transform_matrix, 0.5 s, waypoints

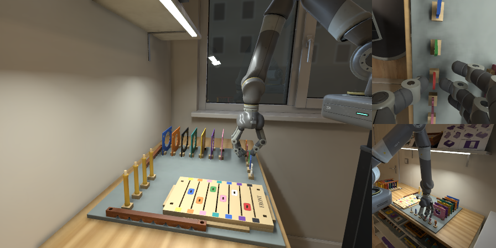R 351 -229 60, 0 0 -100, 97 -24 0, 16, tips 0 -21 176, 30 37 178, 0 19 178, -30 37 178. Base. Camera 652 612 361, -3 -98 -21, -100 3 1
matrix: 0.243 0.970 -0.002 0.351 0.970 -0.243 0.002 -0.229 0.002 -0.002 -1.000 0.060; gripper: 0.016; thumb: 0.000 -0.021 0.176; index: 0.030 0.037 0.178; middle: 0.000 0.019 0.178; ring: -0.030 0.037 0.178
base: 0.000 0.000 0.000

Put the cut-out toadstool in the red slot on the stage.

matrix: 0.235 0.972 -0.002 0.350 0.972 -0.235 0.002 -0.229 0.002 -0.003 -1.000 0.057; gripper: 0.000; thumb: 0.000 -0.010 0.175; middle: 0.000 0.008 0.175
